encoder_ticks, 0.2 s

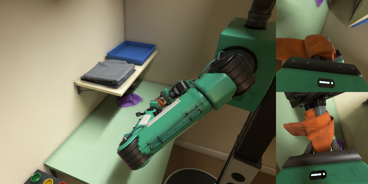R joints 6 31 -55 118 -1 -52 150, 445 -39 203, 61 42 -67, 75 -4 66, 51. L joints 40 41 -92 106 146 0 173, 431 -15 223, 26 -90 -35, 23 -29 93, 11. Torso joints 919. Base. Camera 63 836 953, 43 -71 -56, -85 -53 2
2118,2399,1427,3387,2036,1459,3749,51,2499,2517,1007,3254,3713,2053,4021,11,919,0,0,2048

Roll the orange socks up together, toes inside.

2118,2400,1427,3388,2037,1458,3749,48,2500,2517,1006,3254,3713,2053,4021,12,919,0,0,2048
